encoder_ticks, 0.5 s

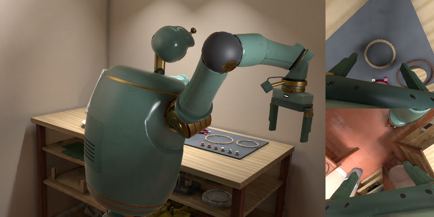R joints 39 137 -15 122 164 -98 42, 324 -422 278, 0 0 -100, 0 100 0, 110. L joints 112 74 -104 97 123 -101 29, 493 452 64, -1 0 -100, 41 91 0, 104. Torso joints 217. Base. Camera -490 -1164 565, 46 86 -22, 88 -47 5
2486,3604,1877,3436,3917,932,2524,110,3326,2891,860,3148,3448,899,2382,104,217,0,0,2048

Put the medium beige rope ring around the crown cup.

2486,3604,1877,3436,3917,932,2524,110,3258,2883,854,3133,3387,989,2341,104,217,0,0,2048
